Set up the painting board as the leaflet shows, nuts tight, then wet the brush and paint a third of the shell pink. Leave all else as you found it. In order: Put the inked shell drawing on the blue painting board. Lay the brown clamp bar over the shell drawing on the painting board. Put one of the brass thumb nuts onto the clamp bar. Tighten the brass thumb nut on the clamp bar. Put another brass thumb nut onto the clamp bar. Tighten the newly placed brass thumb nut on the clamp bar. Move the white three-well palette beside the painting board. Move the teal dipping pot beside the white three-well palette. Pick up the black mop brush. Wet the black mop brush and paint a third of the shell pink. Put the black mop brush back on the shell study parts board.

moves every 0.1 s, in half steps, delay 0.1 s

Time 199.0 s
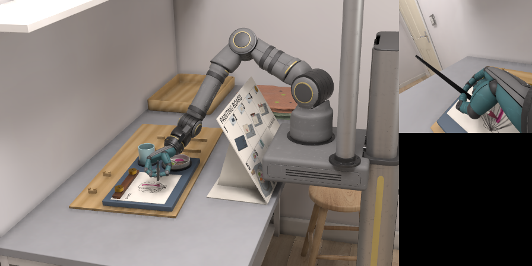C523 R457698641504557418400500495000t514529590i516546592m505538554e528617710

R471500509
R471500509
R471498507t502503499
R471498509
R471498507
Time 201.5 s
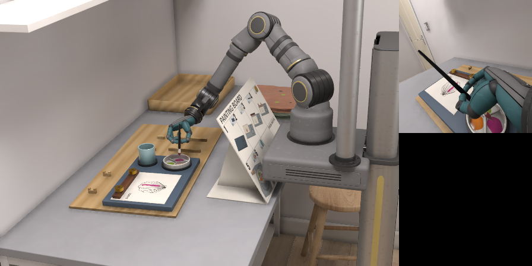C523 R473691686504557418400500496000t515529591i516546592m505538554e545605718

hold
hold
hold
R500506498
R498514498
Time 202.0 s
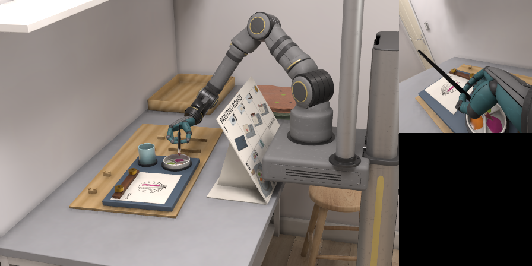C523 R473691686504557418400500496000t515529591i516546592m505538554e545605718

R498522496
R498526496502500500500
R498524498
R498518498
R492510501
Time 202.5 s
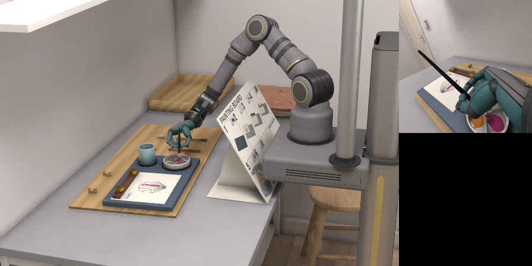C523 R473695685504558419400500496000t515529591i516546592m505538554e544608719

R490504499
R494500497
R503500494
R512500497
R516500502
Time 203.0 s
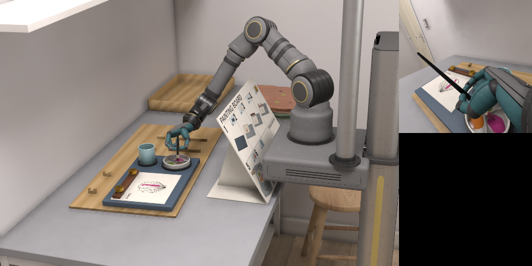C523 R472696685504558419400500496000t515529591i516546592m505538554e543609720

R513498509
R505498511
R493498509
R484500504
R483500496
